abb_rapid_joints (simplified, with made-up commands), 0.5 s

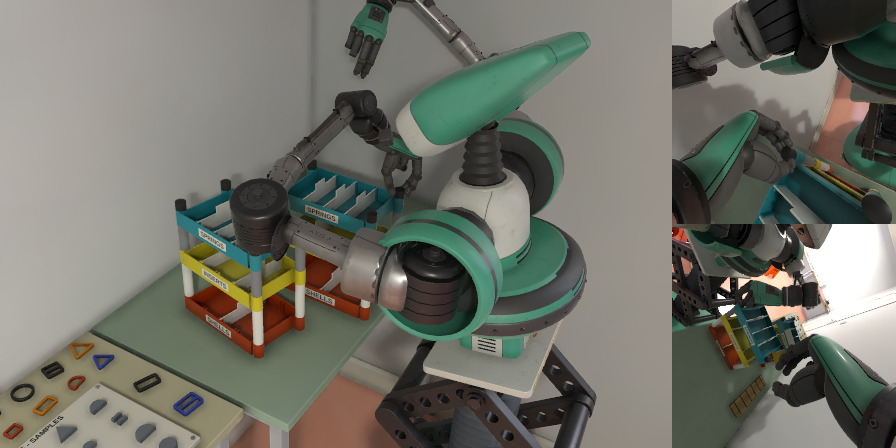R joints 121 66 -74 73 136 -111 -85, 450 -346 433, 28 17 -95, -37 93 6, 16, tips 15 31 124, 24 63 126, 6 62 126, -10 41 66, -22 39 60. L joints 101 5 -75 101 116 -73 -35, 263 -170 266, 1 0 -100, 65 76 0, 14, tips 15 -30 124, 24 -60 125, 6 -59 125, -10 -43 56, -22 -41 51. Torso joints 222. Base. Camera -197 1023 978, 38 -75 -53, -88 -47 3
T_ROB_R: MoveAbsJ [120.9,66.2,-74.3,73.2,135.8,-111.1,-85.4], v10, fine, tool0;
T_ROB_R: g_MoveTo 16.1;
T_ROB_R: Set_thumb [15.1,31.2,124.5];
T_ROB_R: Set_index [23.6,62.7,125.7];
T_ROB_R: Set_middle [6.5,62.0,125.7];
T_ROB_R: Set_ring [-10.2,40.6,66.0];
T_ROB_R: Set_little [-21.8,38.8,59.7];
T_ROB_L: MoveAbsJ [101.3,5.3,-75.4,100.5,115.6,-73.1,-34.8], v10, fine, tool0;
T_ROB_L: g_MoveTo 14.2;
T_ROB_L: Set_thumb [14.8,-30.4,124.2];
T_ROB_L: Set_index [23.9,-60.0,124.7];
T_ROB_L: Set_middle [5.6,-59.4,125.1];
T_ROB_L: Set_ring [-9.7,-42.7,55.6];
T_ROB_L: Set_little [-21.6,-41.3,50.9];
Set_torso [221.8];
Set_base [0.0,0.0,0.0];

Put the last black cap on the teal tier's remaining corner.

T_ROB_R: g_MoveTo 16.4;
T_ROB_R: Set_thumb [15.3,31.3,124.5];
T_ROB_R: Set_index [23.7,63.0,125.7];
T_ROB_R: Set_middle [6.5,62.1,125.7];
T_ROB_R: Set_ring [-10.3,40.8,65.8];
T_ROB_R: Set_little [-21.5,38.7,59.7];
T_ROB_L: MoveAbsJ [101.9,5.0,-74.6,99.8,116.3,-74.0,-34.7], v20, fine, tool0;
T_ROB_L: g_MoveTo 28.1;
T_ROB_L: Set_thumb [14.7,-24.0,124.3];
T_ROB_L: Set_index [23.9,-67.7,124.8];
T_ROB_L: Set_middle [5.5,-68.5,125.2];
T_ROB_L: Set_ring [-9.7,-41.7,57.1];
T_ROB_L: Set_little [-21.1,-39.8,52.9];
Set_base [0.1,0.0,0.0];
